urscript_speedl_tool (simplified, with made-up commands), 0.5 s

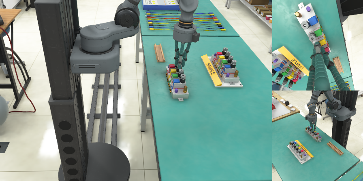R 231 660 1150, -1 100 0, -95 -1 -32, 21. Base. Camera 759, 2 58 81, 100 -3 0

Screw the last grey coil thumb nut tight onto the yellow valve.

speedl(in_tool([0.001, 0.001, 0.000, 0.00, 0.00, 1.93]), a=5)
rq_move(222)
set_base([0.000, 0.000, 0.000])
